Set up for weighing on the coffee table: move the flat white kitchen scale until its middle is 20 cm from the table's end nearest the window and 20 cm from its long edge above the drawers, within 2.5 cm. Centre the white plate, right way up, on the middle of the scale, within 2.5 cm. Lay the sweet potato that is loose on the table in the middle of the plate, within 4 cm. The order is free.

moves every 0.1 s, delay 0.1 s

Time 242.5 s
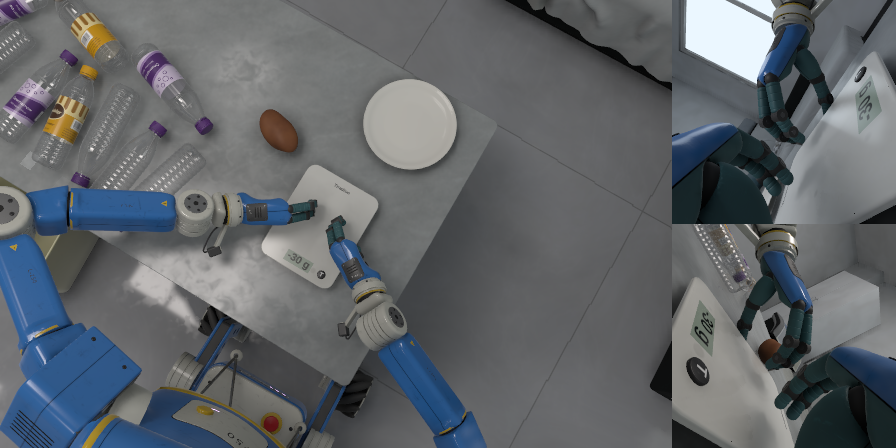C581 R507833298502582558446452570052t511511624i521578625m504578625e566808185 L482832313549582531413547512054t509491624i521422625m504422625e360776296

R497498468t507507500 L501498465t509490501
R497498473t507508500 L501498470t510489501
R498498484t507509500 L502498480t511488500
R497498492t508510500 L502499489t512487500
Rt508511500 Lt512486499
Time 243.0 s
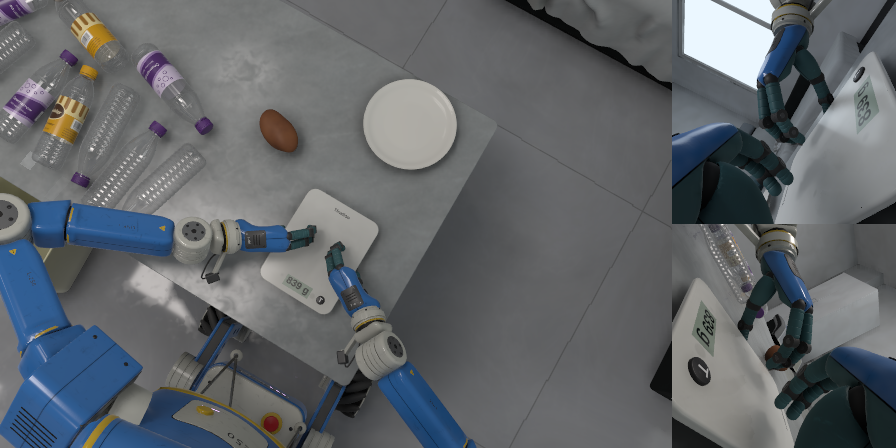C581 R507833285503582558446452570053t512511624i521578625m504578625e567808173 L481832301549581532413548513053t510490624i521422625m504422625e358780293

Rt509512500 Lt512485499
Rt509513500 Lt511485499
Rt509514500 Lt511484498
Rt510515500 L503498495
Lt510483498
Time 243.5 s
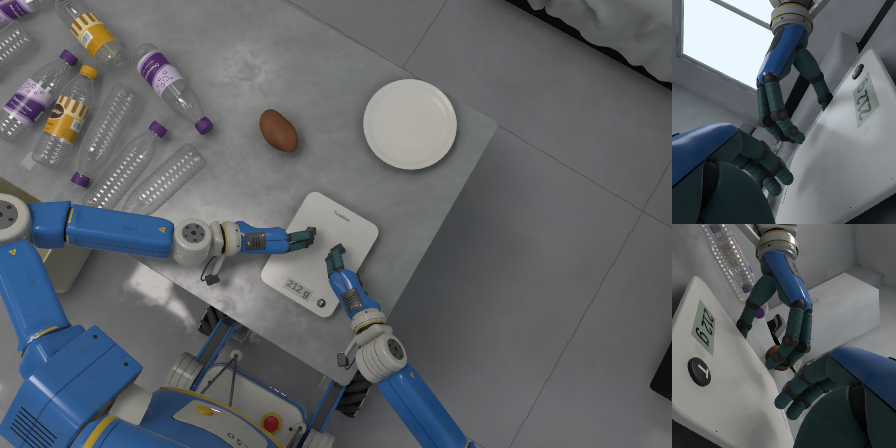C581 R507833285503582558446453570052t513511624i521578625m504578625e567807173 L481832300549581532413547513052t514489624i521422625m504422625e358780293

Rt510515499
Rt507510499i500499500m500499500 Lt507487499i500501500m500501500
R499499499t501506499i500498500 L500498497t501492500i500502500
R503499496t500511499i500493500m500497500 L496499499t500487499i500507500m500503500
R507498494t500518497i500489498m500495499 L491498502t500480497i500511498m500505499
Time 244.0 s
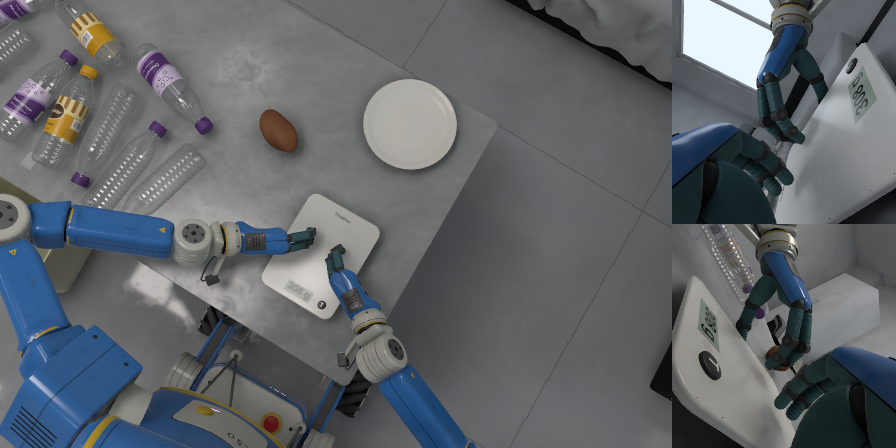C581 R507833285502582558446452569047t517516624i521578625m504578625e567807172 L481833300549581531413547513049t516486624i521422625m504422625e357780293

R510496492t500518497i500489498m500495499 L488496505t501481496i500511498m500505499
R510488493t498495501i500504501m500501501 L489489505t499504500i500496500m500499500
R508478496t498489501i500507501 L493481504t499512502m500497501
R509473509501501499500t497486501m500503501 L500476510500501500500
R513476525501502498500t499493500i500503500 L508477520500503500500t500505501i500497501
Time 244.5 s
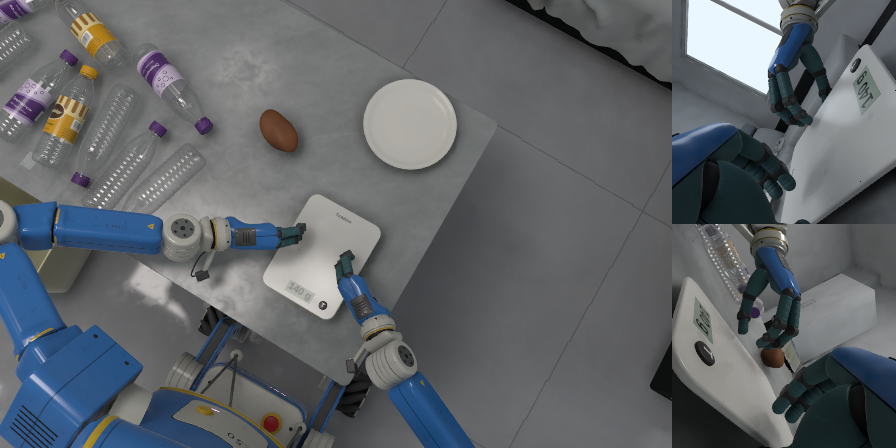C581 R511829282502581558446452569039t516521624i521574625m504575625e570802169 L477829302550581531413548513036t515477624i521427625m504425625e353776291

R517485540501502498500t500499500 L516485532500504500500
R518493548501503498500t500502500i500499500 L522495540500504500500
R518499552502503498500 L525501543499505500500
R519501553502503498500t500502500 L526502543499506500500
R519501553502503498500 L527501543500506499500
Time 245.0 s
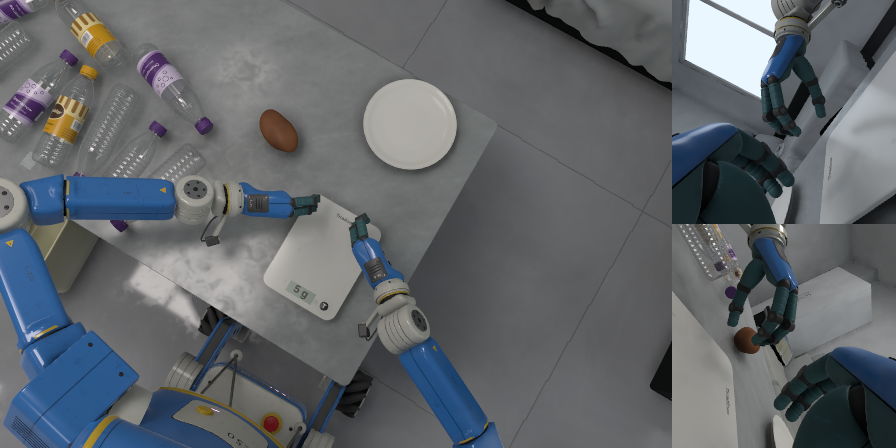C581 R519823302507580560448452570045t515516624i521577625m504576625e571798185 L485824318552581527414549518044t515483624i521424626m504424625e364766299

R519500553502503498500 L528500543500507499500
R519500553502503497500 L528498542500508499500
R519500554502502497500 L529494542500509500500
R518500552502502498500 L527490537500511499500
R518500551502503498500 L524485529499513499500
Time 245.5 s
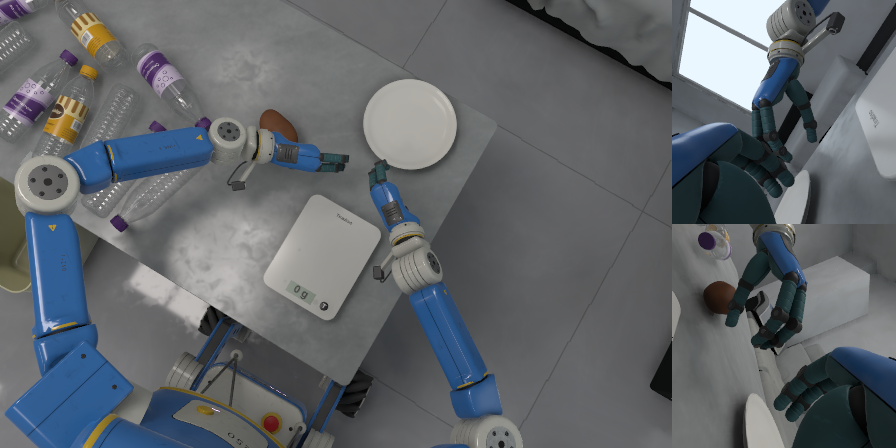C581 R529824329512578561449452571044t515517624i521576625m504576625e567795206 L499824339556581518418550529044t515483625i521424626m504424625e386763307

R515500543502503498500 L517484517499512499500
R512499533502502498500 L510485506500510500500
R507499519 L504490501500506500500
R503499508 L501495499
hold
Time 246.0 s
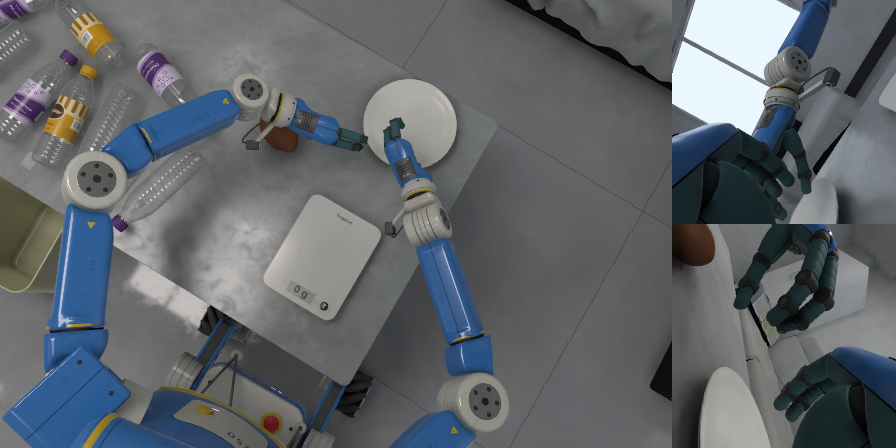C581 R536824349517576563450452572044t515517624i521576625m504576625e560788222 L507818347559580507426551543044t515483625i521424626m504424625e403762309

hold
hold
R499506500
R499514500
R499517497
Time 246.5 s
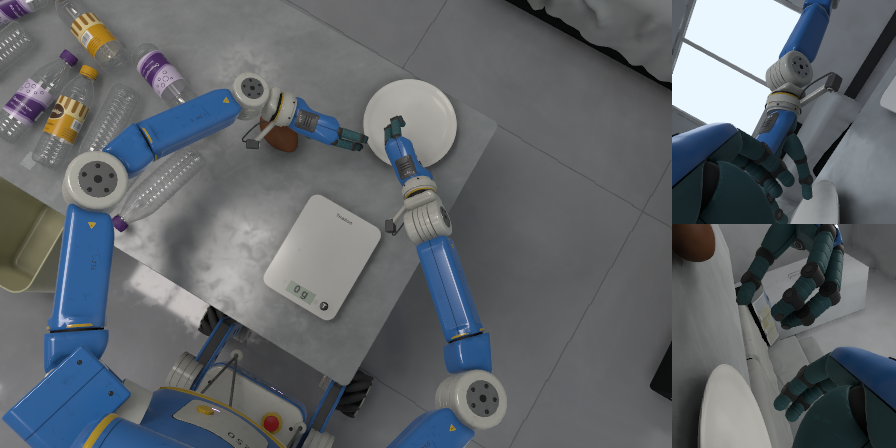C581 R536826350517576563450451572044t515517624i521576625m504576625e559788223 L507818347559580506426551543044t515483625i521424626m504424625e403762309

R500513492
R500506488
R500501484
R499499481500499500500
R499499478500498500500t501498500
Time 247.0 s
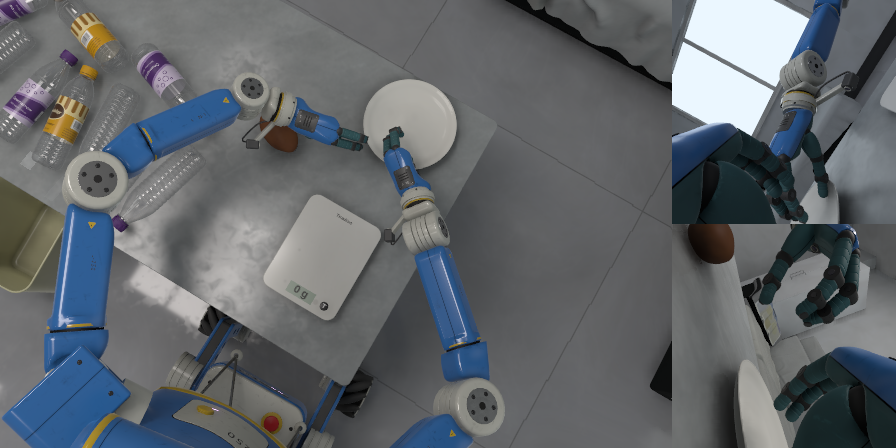C581 R536831345517576563450451572042t514520624i521576625m504576625e560794219 L507818347559580506426551543044t515483625i521424626m504424625e403762309

R499500473499496500500
R499500469499495500500t503495501
R499501467500494500500t503494501
R498501466500494500500t504493501
R498501466500494500500
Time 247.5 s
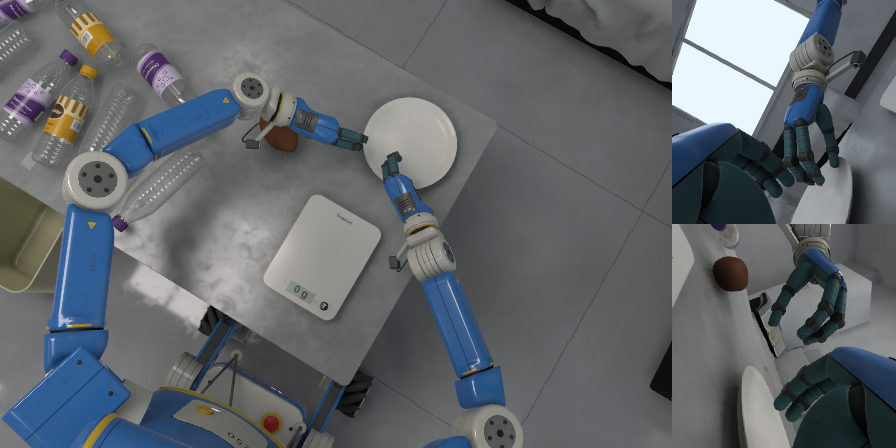C581 R535831331512576564444452567041t514520624i521576625m504576625e567792208 L507818347559580506426551543044t515483625i521424626m504424625e403762309

R498501466499494501500t504493501
R499501467499494501500
R499500470500494500500t503493500
R499501475500495500500
R499501481t504493500
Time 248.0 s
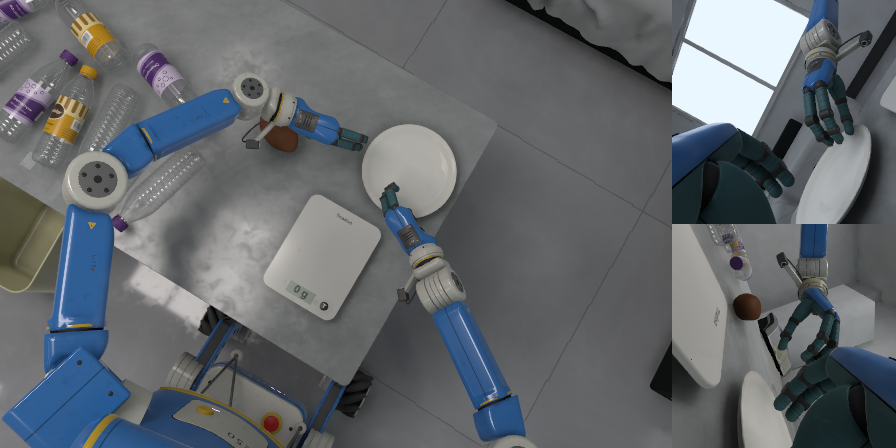C581 R534830316506575565438452561043t514518624i521576625m504576625e574785196 L507818347559580506426551543044t515483625i521424626m504424625e403762309

R499501488499498501500
hold
hold
hold
hold
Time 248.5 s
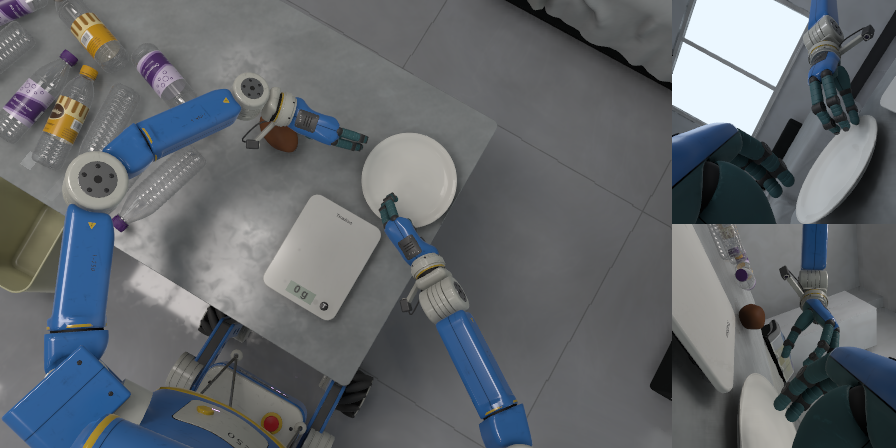C581 R534831312503576565436452560045t515516624i521576625m504576625e576781193 L507818347559580506426551543044t515483625i521424626m504424625e403762309

hold
R500498500 L505502503
R500497500t503496501 L511506505
R500495501 L518512503
R500494501 L521515499
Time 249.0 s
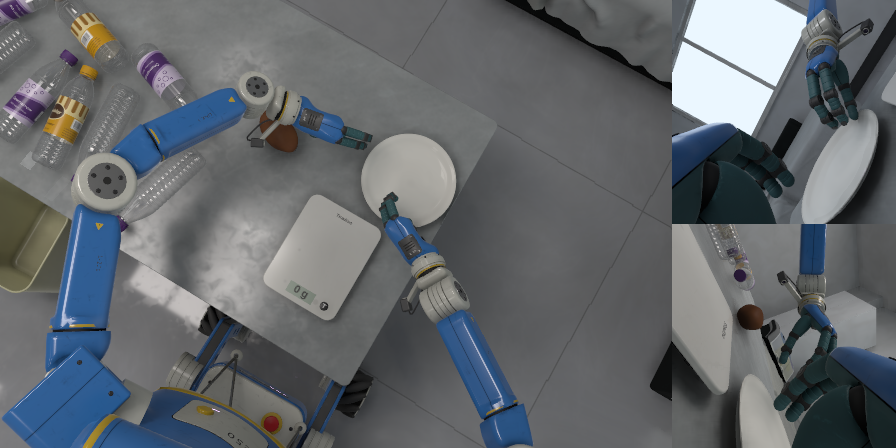C581 R534830312503576565436452560045t515516624i521576625m504576625e576781193 L510820348559580506426551543044t515483625i521424626m504424625e406764309

R502485501 L520515491
R503478502t502498500 L515513484
R507481503500497501500t499502500 L509507484
R512491504499494501500t498504499 L503503489
R520496505499493501500t497504499e495442526 L501501493
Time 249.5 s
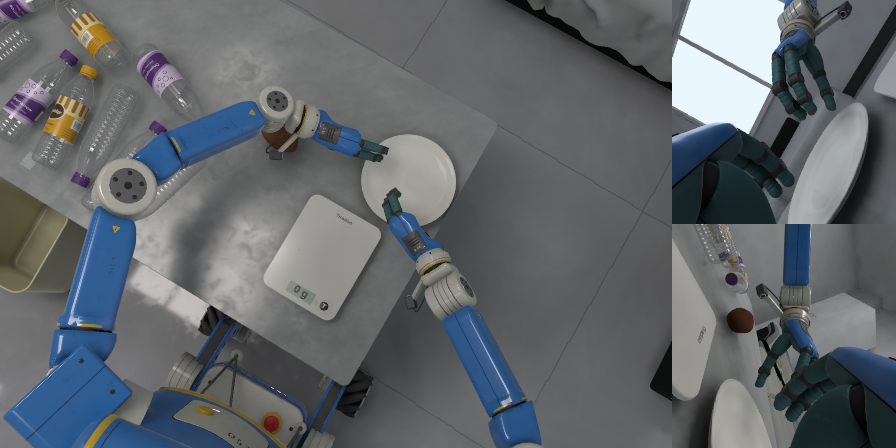C581 R536824313501576565435451558048t517514625i521576625m504576625e577772195 L518826343559580506426551543044t515483625i521424626m504424625e412769308

R521497504498492502500e491457527 L500500494
R528502505497488503500t499501500e488472529 L500499495
R537506507496485504500e484485537
R541509508495483504500e482503540
R540507508495483504500e480519542
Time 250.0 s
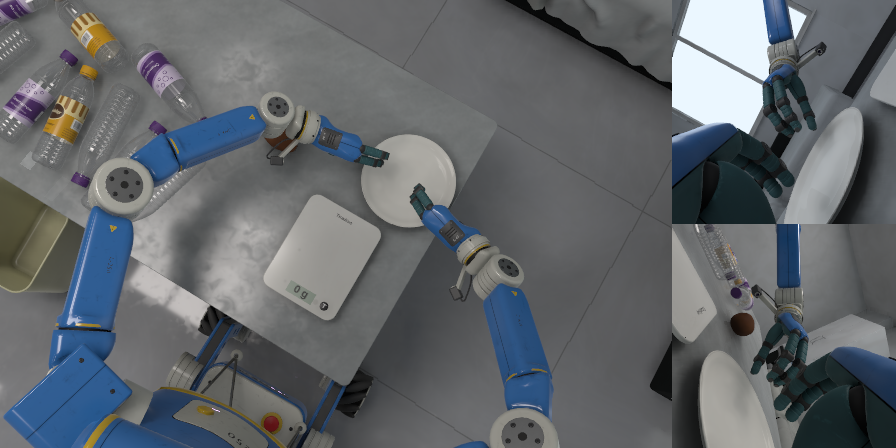C581 R550825316485578560427450547044t515517624i521576625m504576625e572753209 L518827341559580506426551543044t515483625i521424626m504424625e411769308

R533505506496486503500
R524503504498490502500
R513500502499495501500
R505499501
R501498500500500500500
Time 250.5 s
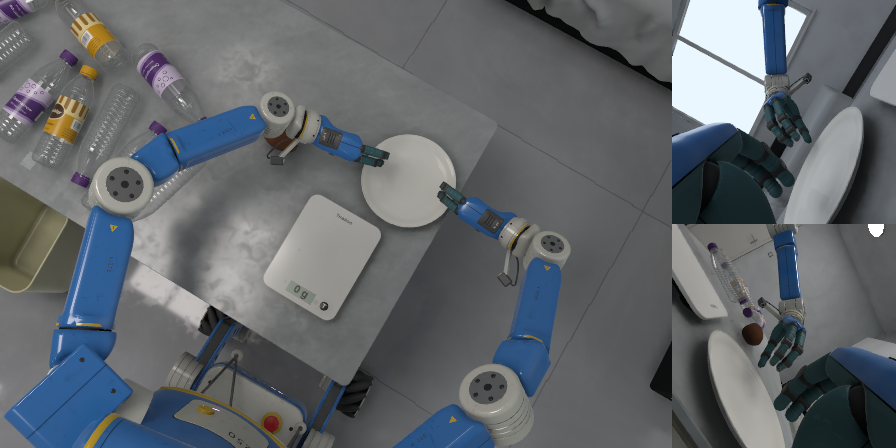C581 R562827319471580552422449535044t515517624i521576625m504576625e564763224 L518827342559580506426551543044t515483625i521424626m504424625e411769308

hold
hold
R498502500t500505500i500495500m500495500 L499503500t500494500i500506500m500505500
R497507500 L498507501
R497511501i500495500m500495500 L498511500t500494500i500506500
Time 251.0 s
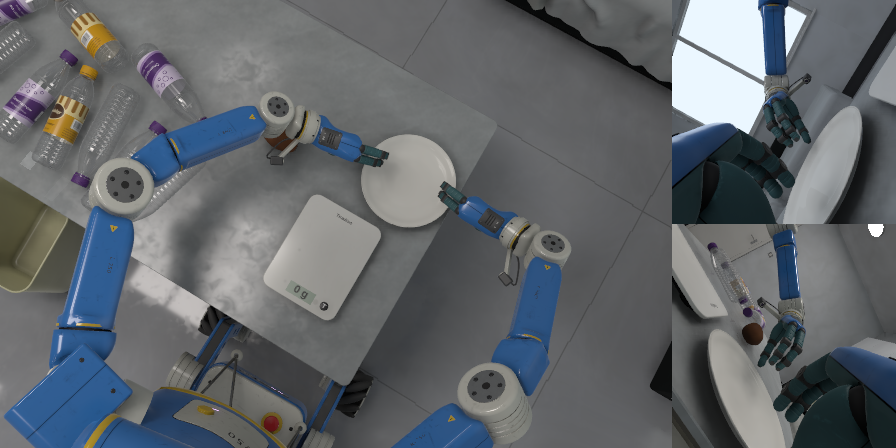C581 R562828319471580552422449535040t515519624i521574625m504574625e564764224 L518828342559580506426551543039t515480625i521427626m504426625e411770308

R496512501t500504500i500495500m500495500 L501512498t500495500i500506500m500505500
R495510502t500504500i500495500m500495500 L504510496t500496500i500506500m500505500
R493508502t500504500i500495500m500495500 L505508496t500496500i500506500
R493505502t500504500i500495500m500495500 L505505496t500495500i500506500m500505500
R494502502t500504500i500495500m500495500 L504503497t500495500i500506500m500505500
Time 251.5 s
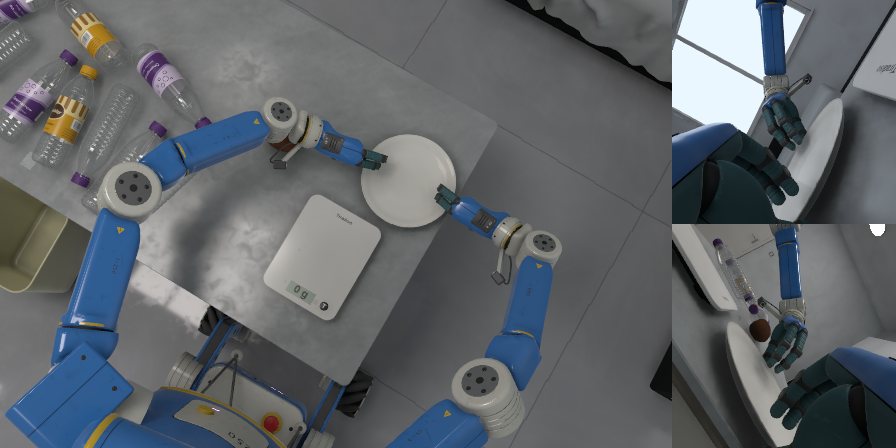C581 R560834320471580552422449535026t515526624i521566625m504567625e562768226 L519834341559580506426551543024t515473625i521436626m504433625e413774307

Rt500504500i500495500m500495500 Lt500495500i500506500
R498501499t500504500i500495500m500495500 L500500499t500495500i500507500m500505500
R501501498t500504500i500495500m500495500 L498500500t500495500i500507500m500505500
Rt501504500i500494500m500495500 L498500501t500500499i500507499m500505500
R502500499t501504500i500494500m500495500 L498500501i500506499m500505500
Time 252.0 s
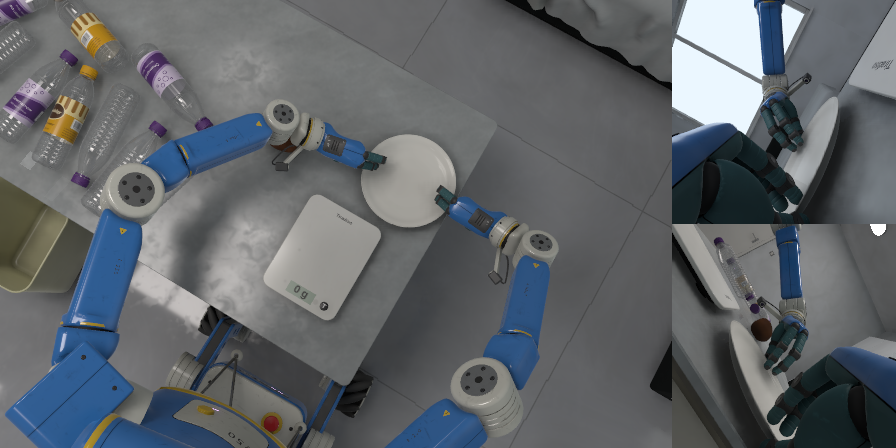C581 R559835320471580552422449535013t514532624i521560626m504560625e562769226 L520835340559580506426551543010t515467625i521444626m504440625e414775307

R502500498t501504500i500494500m500495500 L498500501t500502500i500502499m500505500
R501500498i500497500m500494500 L497500500m500505500
R500500499t500504500i500499499 Lm500505500
Rt500504499i500493498m500499499 Lt500496499i499506498m500501499
Rt501506498i499491497m500499498 L499500500t500494498i499507498m500500499
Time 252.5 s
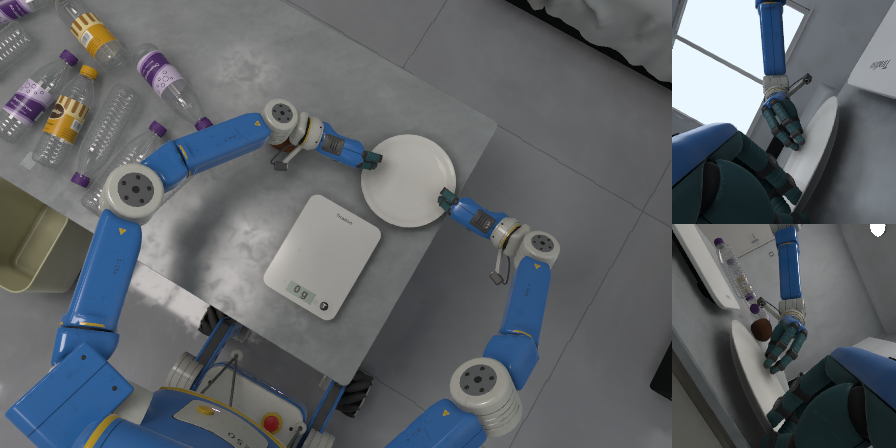C581 R560835320471580552422449535004t515536625i521556626m504553626e562770226 L519835341559580506426551543006t515467624i521445626m504448625e414775307

Rm500498498 Lt501493498i499508498m500500499
Rt501506498i499491497
Rt501507498i499491497 Li500508497m500501500
R500498499501500499500t501509497i500490496 L499498500501500499500t500494499i500509497m500501500
R500493499502500498500t501510497m500498499 L499493500503500499500t500493498
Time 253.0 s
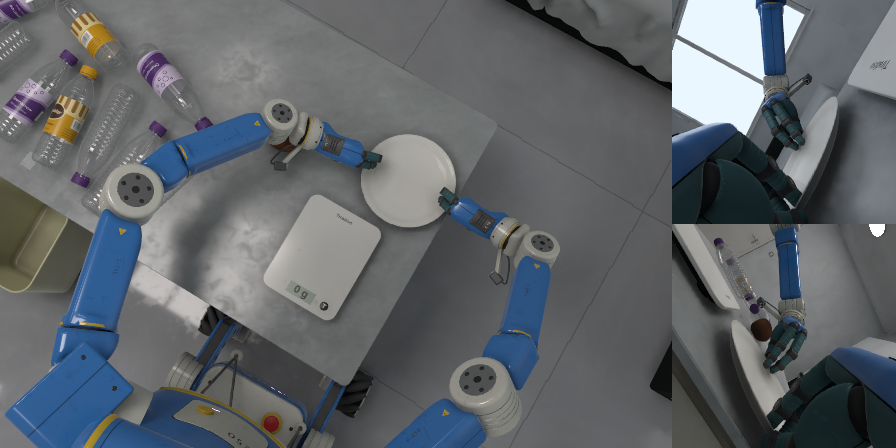C581 R560835320471580552422448535002t515537624i521555626m504552624e562770226 L519835341559580506426551543002t516465624i521447626m504448624e414775307

R500488499503500498500t501511496i499489496 L499488500504500499500t500491497i499510496m500501499
R500482499t500513496i498488496m500498499 L499482499503500499500t500490497i498511496m500502499
R498479497502500499500 L498480498502500499500t500489497i498511496m500503499
R495478495t500515495m500497499 L495478495t500488496i498511496
R492479493t500516494i500490496m500497499 L493479493t501486495i499511495
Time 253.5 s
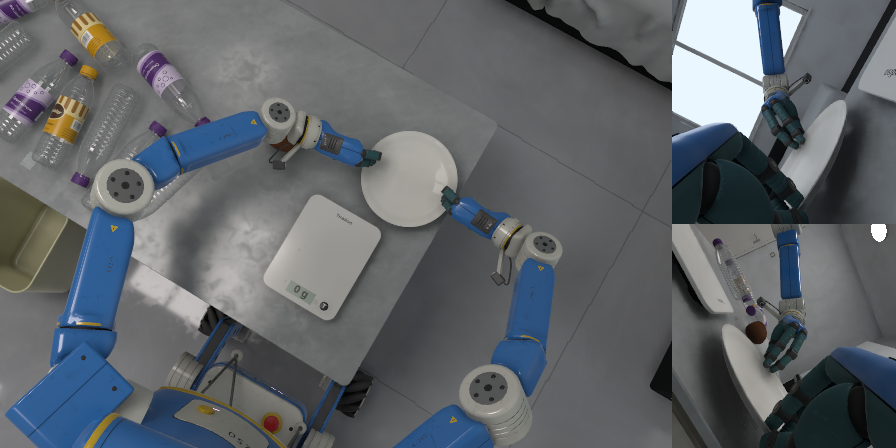C581 R560829319472579555421449533000t516536624i520551625m504551624e565765223 L519829341561579510427551545000t516465624i521450625m504450623e411772308

R491481493t500518493m500496499 L492481492t501483494i500509496m500502499
R493486495t500519492m501496498e502486495 L494487493t501481493
R495493497t501521492e499492501 Lt501480493
Rt501522491e498498503 Lt501479492i499508497
Lt501478492
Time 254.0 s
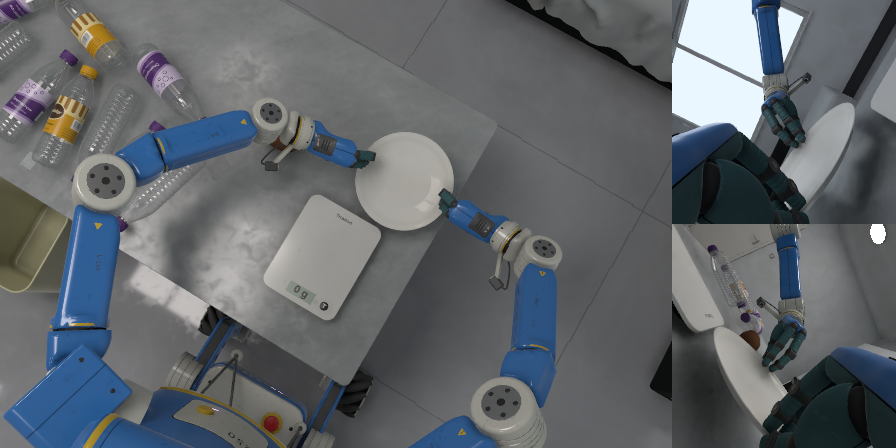C581 R557823317472579555421449533000t515536624i521549625m505550624e567756219 L516823338561579510427551545000t516466624i522453624m504452623e405766309

Rt501524490i499492496m500495498 L501498498t502477491i498509496m500502499
R497497499 L500497497
R492496494499500500500t501526489i499491496m500495497 L495496492499500500500t502475490i498510495m500503499
R485495488497500501500t502527488i499490496m500495497 L488496486498500501500
R477494481496500502500 L479494479496500502500t502473489i499511495
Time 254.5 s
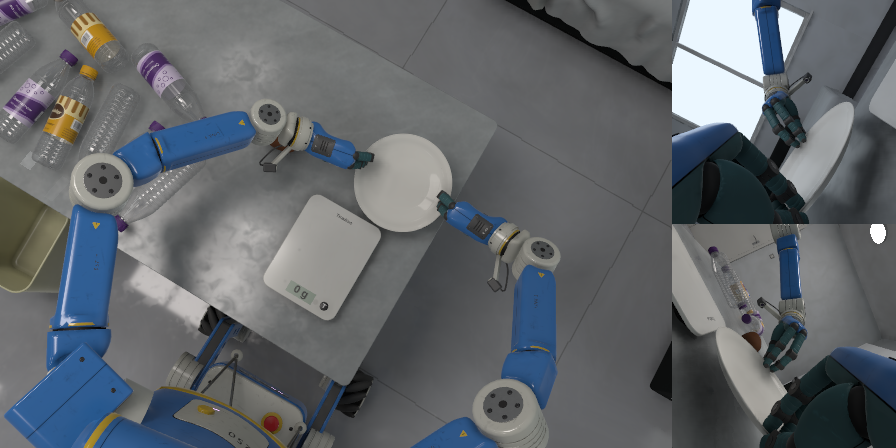C581 R556824315472579555421449534000t515536624i522549624m505550624e568755218 L515823337561579509427551545000t515465624i520453624m504452623e404766309

R471493476495500503500t502528487i498489495m500494497 L473493474495501503500
R467494472494500503500 L470493471494501503500t503472487i501513494m501503498
R465493471494500503500 L468494469494501503500
R464494470494500502500e504481482 L467495469494500503500
R464495469495500502500e504484481 L467495468495500503500
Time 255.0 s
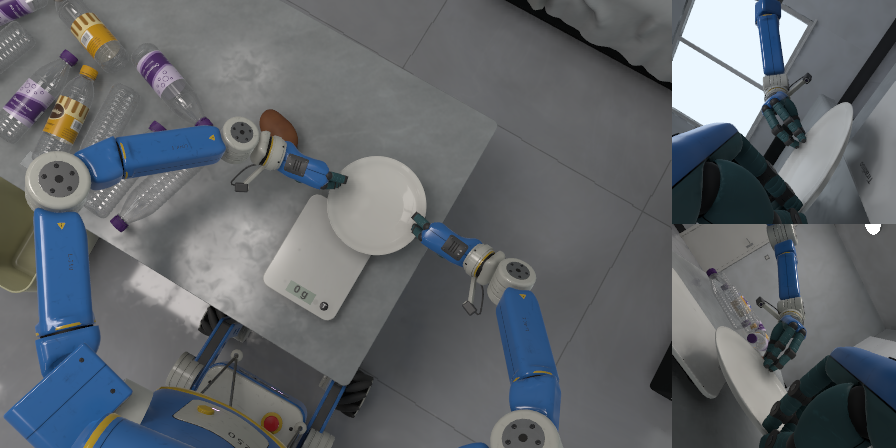C581 R541821303469582548424448539000t516536624i522548624m504549623e572746208 L500821324557582502424551541000t514465624i518453624m505452623e388760308

R464496469496500502500e504488482 L467496468496501502500
R464497469497500502500 L467497467497501502500
R465497470497500501500 L467498468497501501500
R466499470497499501500i498491496 L468499469497501501500
R470501474497499501500 L473501473498501502500
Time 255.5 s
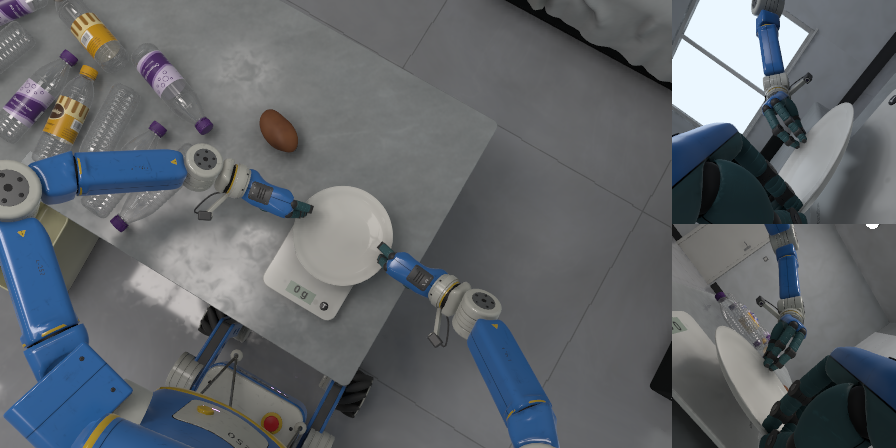C581 R525820287467584543425449542000t516536624i522548624m504549623e574741198 L483820309555584497423552538000t514465624i518453624m505452623e371755302

R475504479497500502500 L478504478498501502500
R483509486 L486509485
R490513492 L492513490
R495515497 L497515495
R497514499 L500514497500500500500
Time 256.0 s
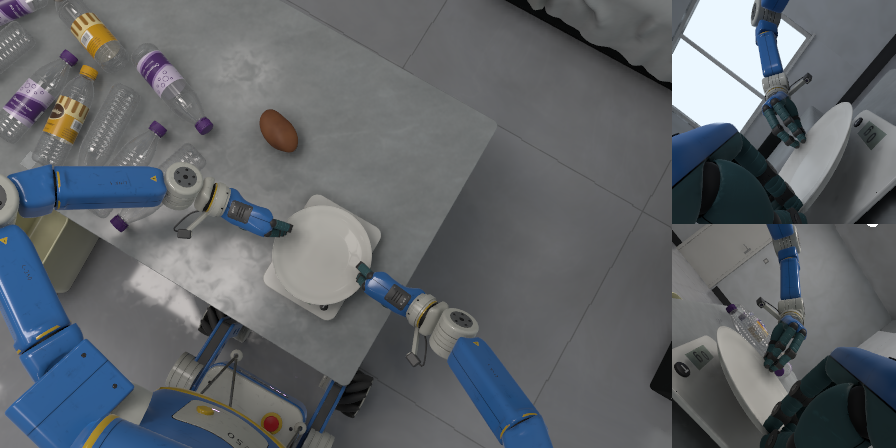C581 R516825279465584541426448543000t515536624i521549625m504549623e576744193 L475824301553584495423551537000t514465624i518453624m505452623e362755298

R498512500 L501512498
R499510500 L501511498
R499506500
hold
hold
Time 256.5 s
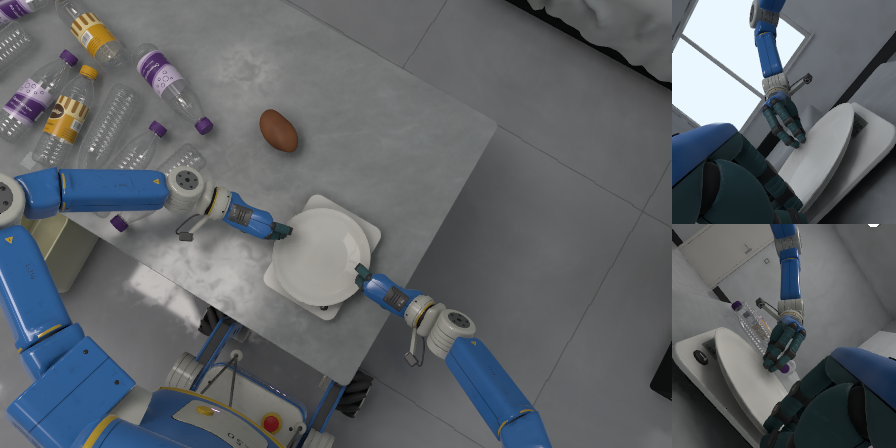C581 R516829279465584541426448543000t515536624i521549625m504550623e577748194 L475829301554584495423552537000t514465624i518453624m505452623e363759299

Rt500521492i500493497m501495498 Lt503479492i502510496
Rt500507498i500498499m500498499 L502501499t501493498i501503499m500501500
R499502501t500499500i500501500m500501500 L502502499t500501500i499499500m500499500
Rt500497500i500503500m499504500 Lt499503500i498496500m500496500
Rt500496499i500506500m500506500 Lt499504499i498494500m500494500
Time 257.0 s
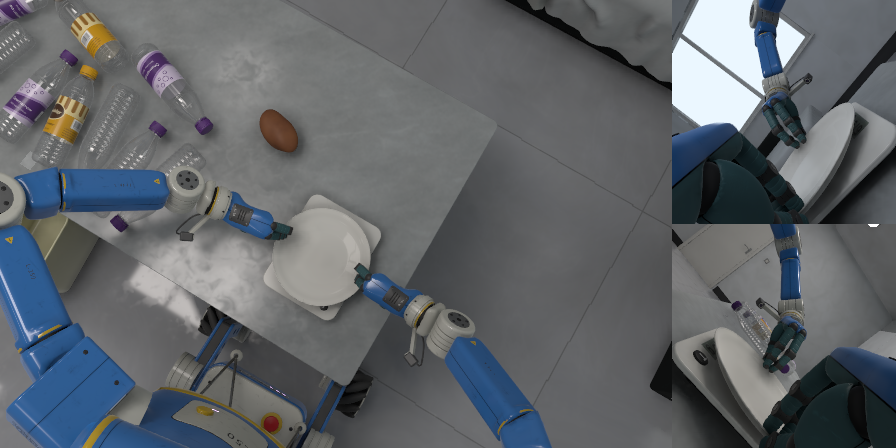C581 R516829279465584541426448543000t515534625i521549624m504550623e577748195 L475829301554584495423552537000t514468624i518453624m505452622e363759299

R500502500t500485499i501524501m500518501 Lt500515499i498477500m500486501
Rt500474499i501535499m500529502 Lt501521500i499467500m500475503
Rt500466500i499538499m500533502 Lt501515500i501476500
Rt500468500i499534500m500534502 Lt501507500i501485500m500488501
Rt500481500m500525500 Li503496501m500493500
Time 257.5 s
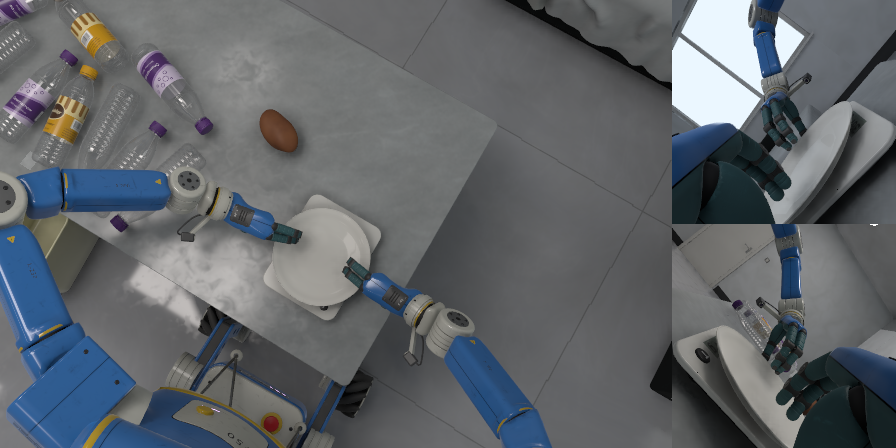C581 R515830279465584541426449544066t515505625i521588625m504583625e577748195 L475830301553584495423551537047t515486624i518423625m504426625e363760299

Rt500491499i500509500
Rt501495499 Lt500499501i503500501
Rt501495499
Rt501494498
R499500500t501494498 L501498499
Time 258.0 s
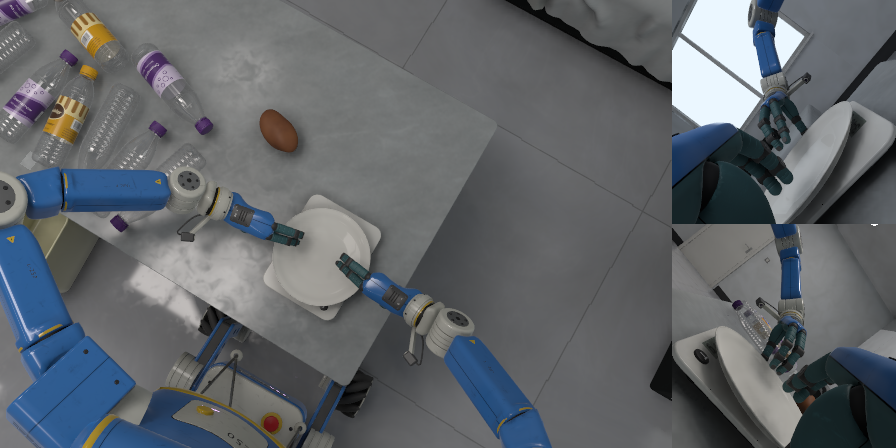C581 R515830279465585540426449543095t515493625i521603625m504603625e576748195 L475830301553584495423551537050t515486625i521420626m504421625e363760299

Rt501494498
R499500500t501494498 L502498499
L501498499
R501499499 L499497500
R503497498 L497496501
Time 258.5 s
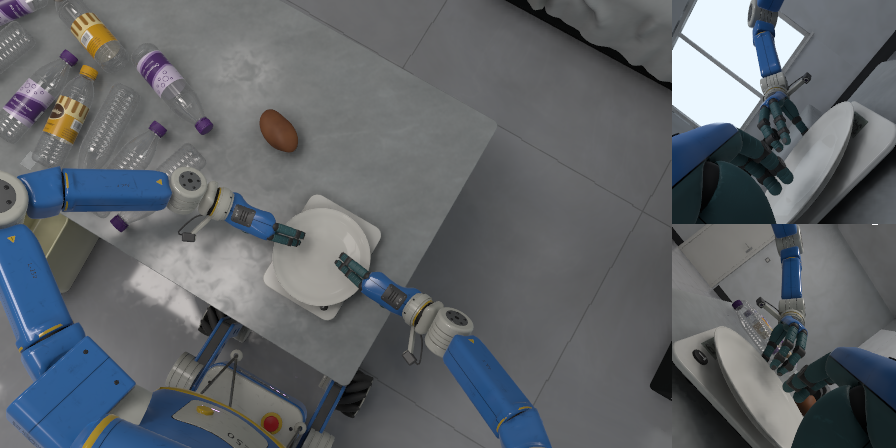C581 R515830280465585540426449544096t515491623i521603625m504603625e576748195 L476830300553584495423551537050t515485625i521420626m504421625e364760299

R506496497 L495495503
R507493497t501499500e499491498 L494493504
R508489497t500502501 L494489505
R507481497t500503501 L494482503
R505474497t499503501 L493475502
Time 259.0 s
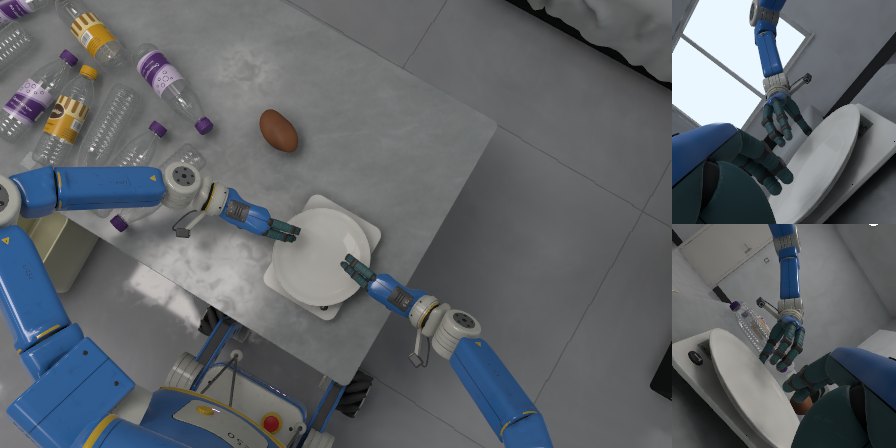C581 R518827278465584541426449544096t516488623i521603625m504603625e576745194 L473827302553584494423552537050t515485625i521420626m504421625e362757298

R501469502499502501500 L488468501
R497468508498505503500 L481464500500498500500
R493477513496509506500 L468470497500495500500
R490487517495513509500 L456480495500493500500
R487495522494516510500 L449488493500491500500
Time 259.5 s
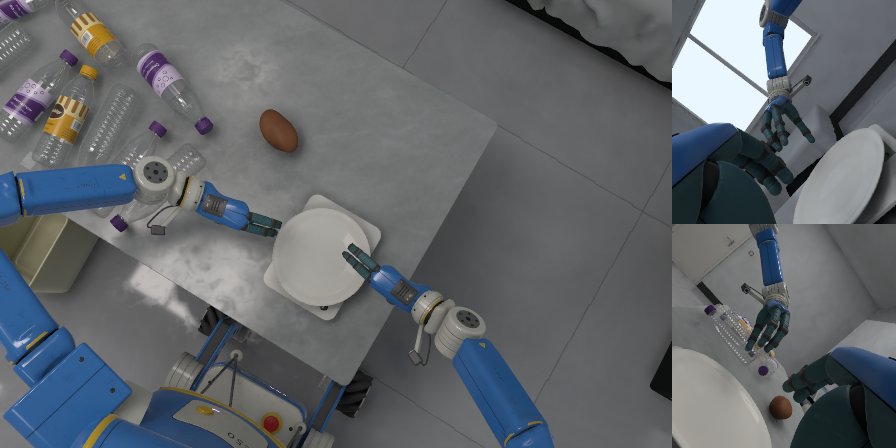C581 R517814282464584540433446552096t515490624i521603625m504603625e575738190 L463812302553584497421551533050t515485625i521420626m504421625e353747291

R485499524494516510500 L449491493500491500500
R485500523494515509500 L451491492500492500500
R485501523495514509500 L453492493499492500500
R486501519496512508500 L460493494500493500500
R490501514497509506500e502568492 L470495495500495501500
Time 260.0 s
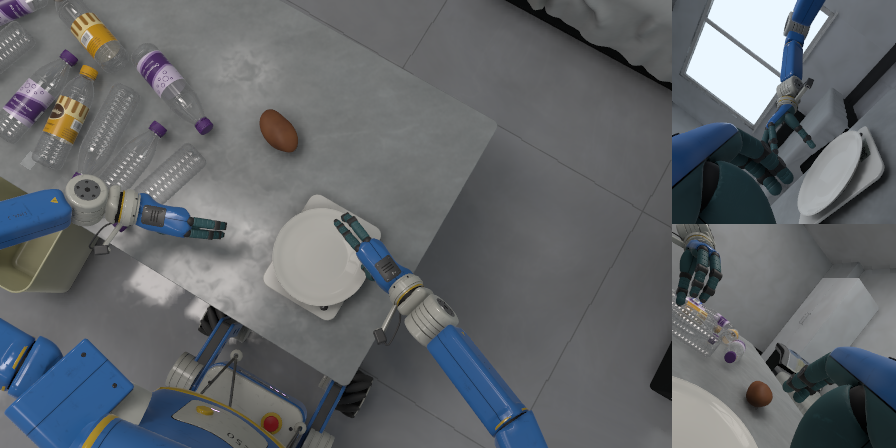C581 R509814294461582541458445572096t515490624i521603625m504603625e578753193 L438808299554584505417552521050t515485625i521420626m504421625e335739267

R494499512497508505500e497565492 L477495496500496501500
R495499512498508505500 L478496496499496500500e491497476
R492499515497509506500 L478496497500496500500
R488499520496512508500 L478496497500497500500
R485499525495515509500 L483497497500497500500
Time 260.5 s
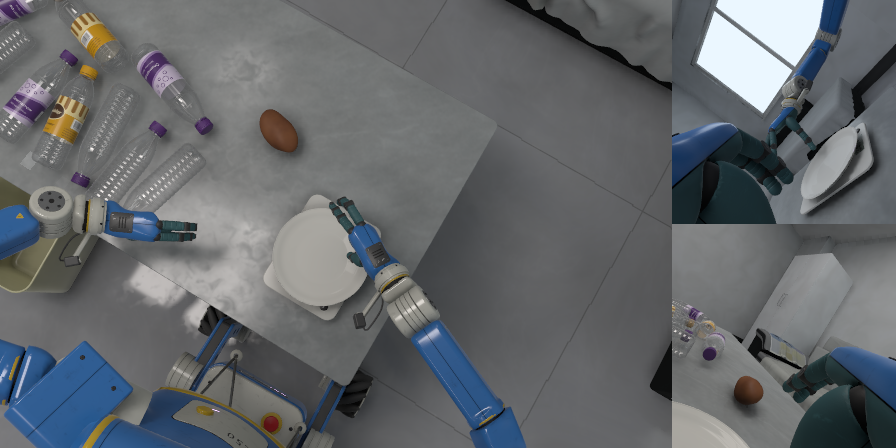C581 R505815301459581541475446581096t515490624i521603625m504603625e576783191 L426806298553584509415551514050t515485625i521420626m504421625e330736253

R485500526494517510500 L491498498
R485500526494517510500
R484500525494516510500
R483500526494516510500
R483500526494516510500
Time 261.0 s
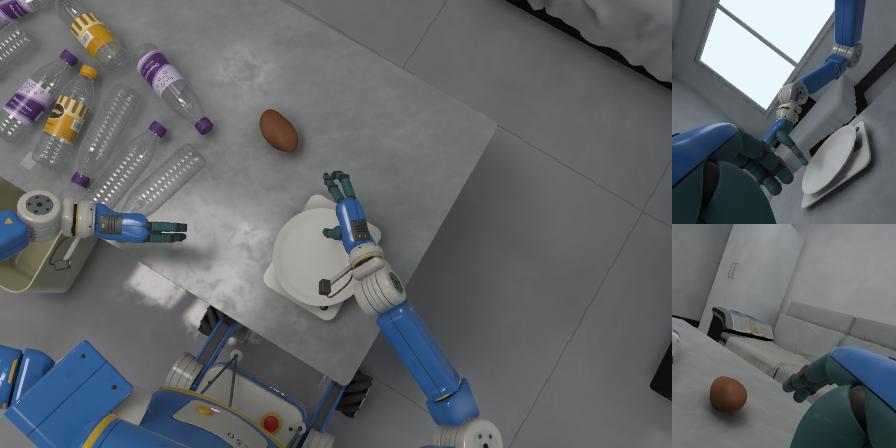C581 R497815314457579544508455589096t515490624i521603625m504603625e562807201 L422806297553584510415551512050t515485625i521420626m504421625e329735248

R483500526494516510500
R483500526495516509500
R482500527495516509500 L500498499
R481501529494515510500
R481500529494515510500e465500531
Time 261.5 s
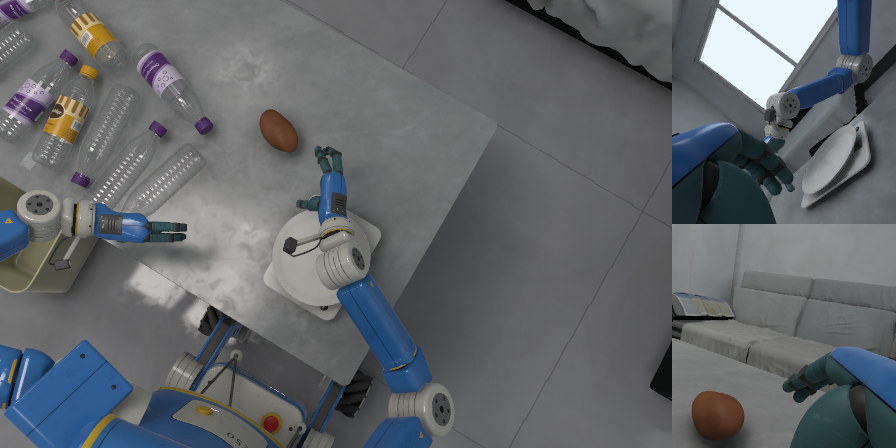C581 R488816328456576547539469587096t515490624i521603625m504603625e543818215 L422806297553584510415551512050t515485625i521420626m504421625e329735248

R483500525494516510500e474492530
R485499522494516509500e480487528
R486500521494516510500e480485527
R486499522494515510500e480482527
R486500522494515509500e480479527
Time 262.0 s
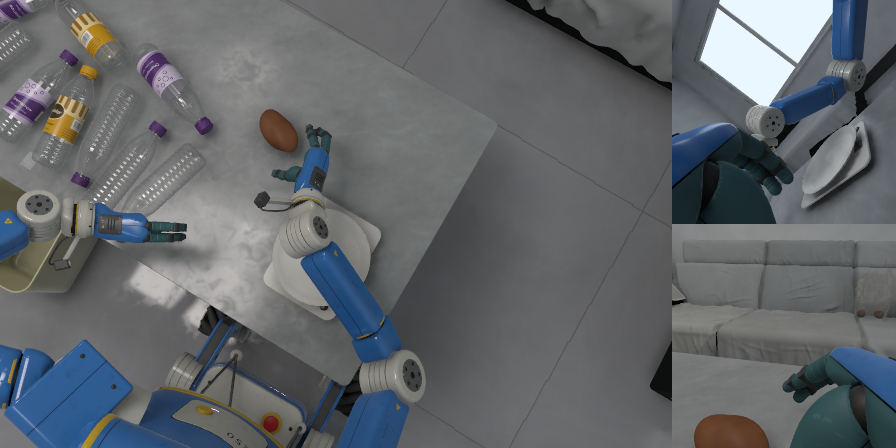C581 R480817341456574551565487575096t515490624i521603625m504603625e529814230 L422806297553584510415551512050t515485625i521420626m504421625e329735248

R487499520495513508500e482479524
R490499514496510506500e485483518
R494499508498506504500e491489511
hold
hold
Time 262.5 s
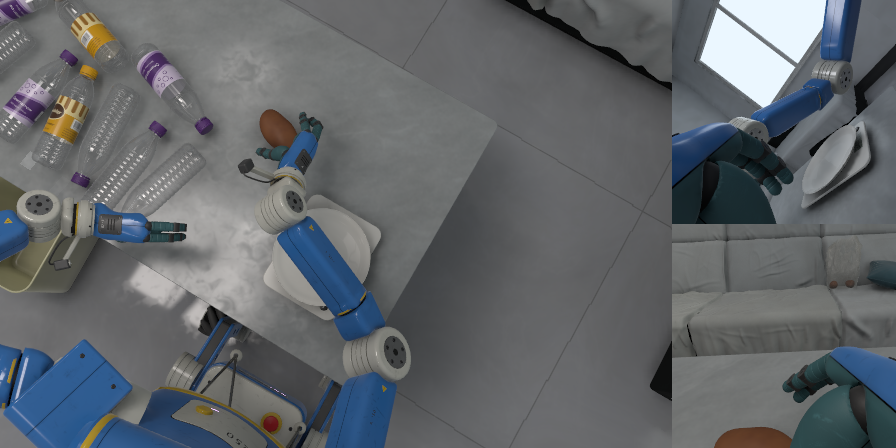C581 R475818349457573553578500563096t515490624i521603625m504603625e521806240 L422806297553584510415551512050t515485625i521420626m504421625e329735248

R501498500500500500500
hold
R500498499
R499500499t500508501i500496500m500494500
R497510503t500515501i500489500m500488500
